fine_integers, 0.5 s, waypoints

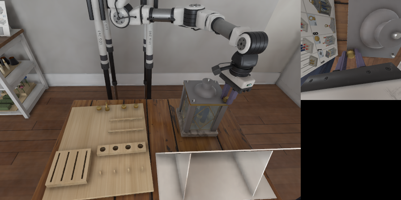R 722 413 224, 1 0 -100, -97 -25 -1, 24. Base. Camera 1183 65 646, -74 8 -67, 8 100 3
72242,41349,22376,-24849,19158,-98,2437,0,0,0

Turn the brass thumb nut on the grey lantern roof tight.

72240,41365,22395,-22793,21571,-97,0,1,-5,0
